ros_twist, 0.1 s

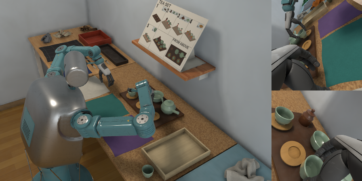R 605 -154 88, 0 0 -100, 88 48 0, 48, tips 15 12 125, 21 75 125, 4 75 125. L 479 159 107, 0 1 -100, -34 94 1, 55, tips 15 -12 124, 21 -82 126, 4 -83 125. Base. Camera -155 -1162 1098, 45 67 -59, 84 -55 1

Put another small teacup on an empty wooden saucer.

right_twist: {linear: {x: 0.007, y: 0.108, z: -0.013}, angular: {x: -0.04, y: 0.03, z: 0.17}}
right_gripper: {position: 0.033}
right_thumb: {thumb_x: 0.000, thumb_y: 0.000, thumb_z: 0.000}
right_index: {index_x: 0.000, index_y: 0.000, index_z: 0.000}
right_middle: {middle_x: 0.000, middle_y: 0.000, middle_z: 0.000}
left_twist: {linear: {x: 0.000, y: 0.000, z: 0.000}, angular: {x: 0.00, y: 0.00, z: 0.00}}
left_gripper: {position: 0.055}
left_thumb: {thumb_x: 0.000, thumb_y: 0.000, thumb_z: 0.000}
left_index: {index_x: 0.000, index_y: 0.000, index_z: 0.000}
left_middle: {middle_x: 0.000, middle_y: 0.000, middle_z: 0.000}
cmd_vel: {linear: {x: 0.000, y: 0.000}, angular: {z: 0.00}}
